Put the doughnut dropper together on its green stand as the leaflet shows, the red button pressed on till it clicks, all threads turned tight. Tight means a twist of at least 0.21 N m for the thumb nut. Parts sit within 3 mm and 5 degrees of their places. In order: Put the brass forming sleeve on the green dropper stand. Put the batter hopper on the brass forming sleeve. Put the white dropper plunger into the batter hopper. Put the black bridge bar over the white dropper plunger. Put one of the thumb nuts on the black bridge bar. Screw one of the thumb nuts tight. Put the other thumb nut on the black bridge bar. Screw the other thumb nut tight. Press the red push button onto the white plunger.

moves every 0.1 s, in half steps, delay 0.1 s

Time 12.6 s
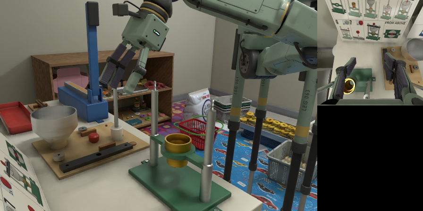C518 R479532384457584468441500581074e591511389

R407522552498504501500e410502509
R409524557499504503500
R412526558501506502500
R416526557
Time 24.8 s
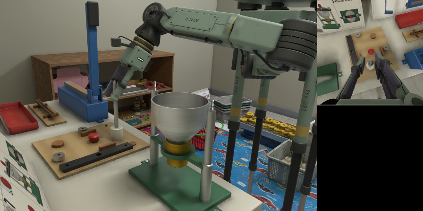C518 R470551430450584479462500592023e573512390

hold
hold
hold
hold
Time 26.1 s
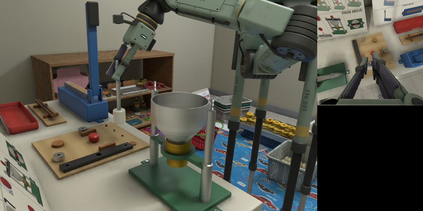C518 R473533427450584479462500593011e578505392

R537406460
R539408454
R542412451
R548414444
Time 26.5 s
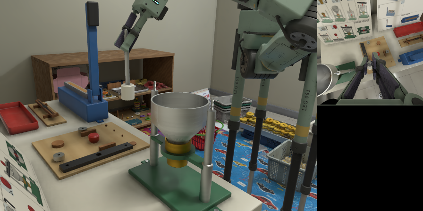C518 R481513418450584480462500593011e585500393

R550424441
R552432435
R557444425e539504500
R561464421e542516497
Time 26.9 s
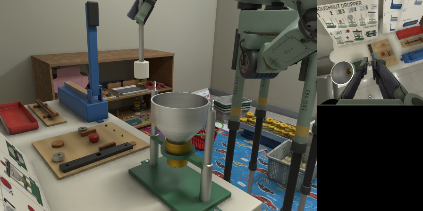C518 R492496405449584480462500593011e593497394

R561492416e547528492
R560518417
R552550425
R543574438e563554494
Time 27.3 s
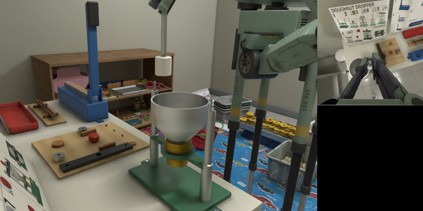C518 R505493388449584479462500593011e603502393

R530592454e565552500
R519598470e555554500
R511592484
R504574494
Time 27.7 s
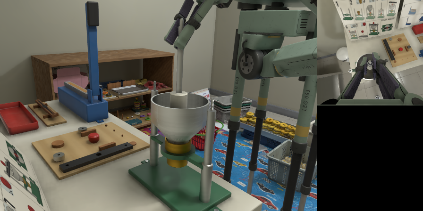C518 R512511377449583479462500593011e616514392

R501540502
R501512502
hold
hold
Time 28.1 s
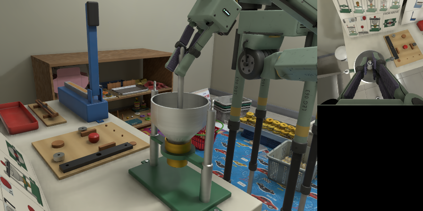C518 R513522376449584479462500592011e619521391

hold
R498500501
R498502501502500499500
R498506501
R500510500
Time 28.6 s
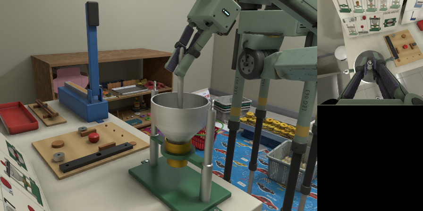C518 R512522376450584480462500592011e618521391

R500510500
R503510501
R501508502
R500510500
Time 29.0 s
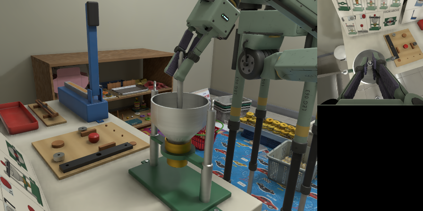C518 R512524377450584480462499593011e619522391

R500510500
R502510499
R500508500
R500510500
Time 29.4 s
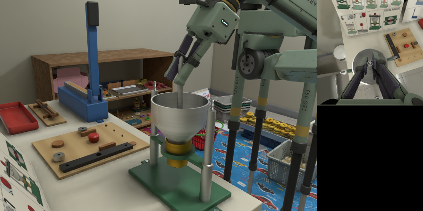C518 R512526377450584480462500592011e619524391

R500510500
R500510500
R500510500
R500510500
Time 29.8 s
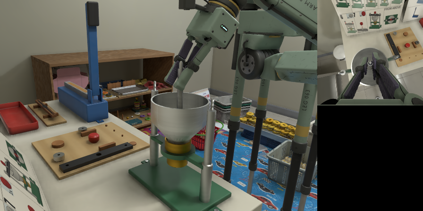C518 R512529376450584480462500593011e620525391

R502510499
R502510499
R502510499
R500510500
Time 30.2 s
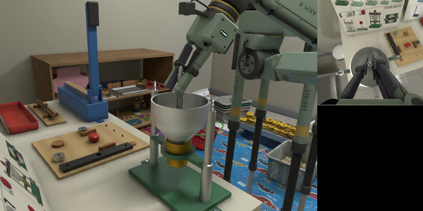C518 R512531377449584480462499592011e620527391

R500510500
R500510500
R502510499
R500510500
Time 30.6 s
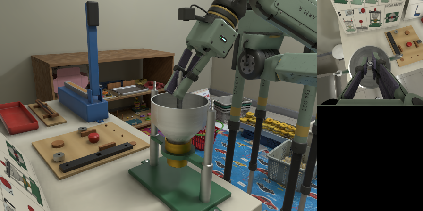C518 R512533377450584480462499592011e621528391

R500508500
R500508500
R500510500
R500510500497500499500
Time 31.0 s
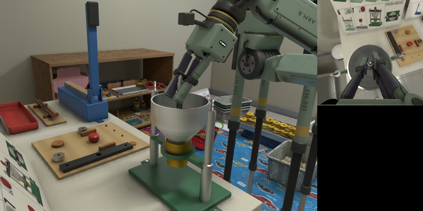C518 R512536376450584480462499592011e621529391

R502510499
R502510499
hold
hold
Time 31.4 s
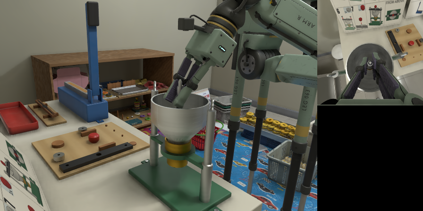C518 R512538377449584480462500592011e622531392

R500502500499500498537
hold
R500502500
R500500500500500500500
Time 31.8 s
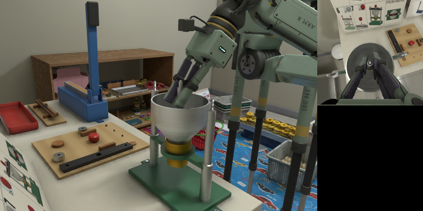C518 R512538376450584480462500592016e622531392

hold
hold
hold
hold
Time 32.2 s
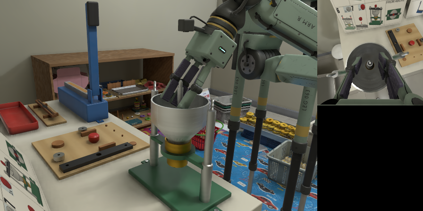C518 R512538376450584480462500592048e622531392

R503496501
R517470508
R529442516
R526422519501498497500
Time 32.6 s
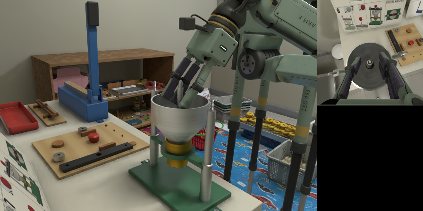C518 R514536377450584480462500592048e623530392

R507420521504496494500
R466434528507494490500
R434458533510492487500
R411492535510490483500
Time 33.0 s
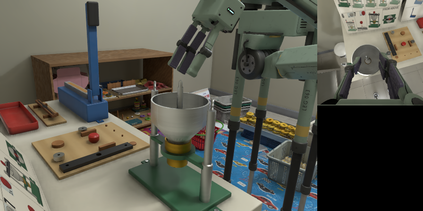C518 R515520382453586481459499591048e619517392

R411516530508490483500e396458491
R444518518505494491500
R478508505
hold
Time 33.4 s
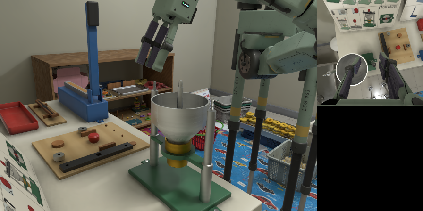C518 R498521388464592484454498589048e599507391

R502500499
R500502500
R495508502502500499500
R481520506505500496500
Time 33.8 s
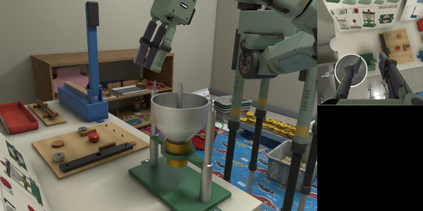C518 R498521388464592484454498589048e599507391

R462540512509500492500e461492500
R444562518514498487500e446488502
R432578523517496484500e429490503
R427592528518496481500e415494505
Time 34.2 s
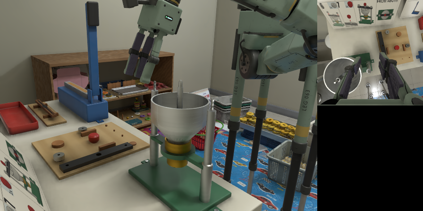C518 R490529390470595490453494588048e592506390

R424602531517494479500e409490512
R427604528515490478500e406488520
R432600525510486478500e404488525
R441590519505486482500e412490528
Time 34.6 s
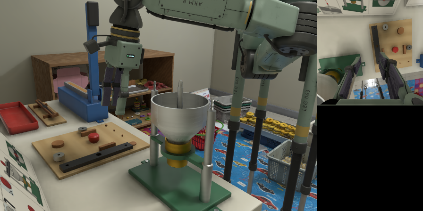C518 R475550396485599501447491585048e573504393

R450576511501486487500e423490529
R460560504498486490500e437488530
R468546501497488493500e449490527
R478532499496492495500e463494521
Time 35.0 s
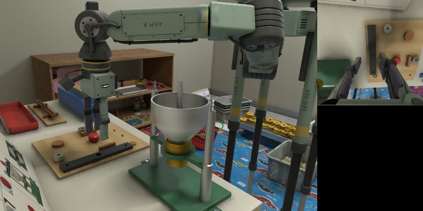C518 R464567399497600502438497578048e555502399

R487516499497494497500e479496511
R496506500e491498504
hold
hold
